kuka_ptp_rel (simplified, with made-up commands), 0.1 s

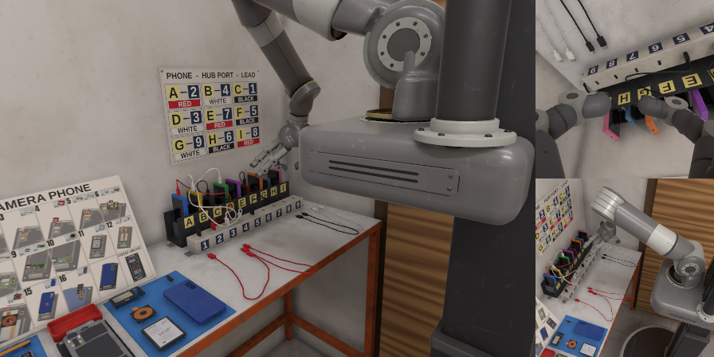R joints -12 57 -55 114 -72 -47 26, 561 -298 991, 32 -15 -93, 45 89 1, 27, tips 0 -26 158, 30 124 157, 0 24 160, -30 125 157. Torso joints 926. Base. Camera -153 535 1267, 68 -68 -27, -72 -70 -4

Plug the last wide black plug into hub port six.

PTP_REL {A1 -0.15, A2 -0.09, A3 -0.12, A4 0.46, A5 0.05, A6 0.40, A7 0.28}
GRIP(27.3)
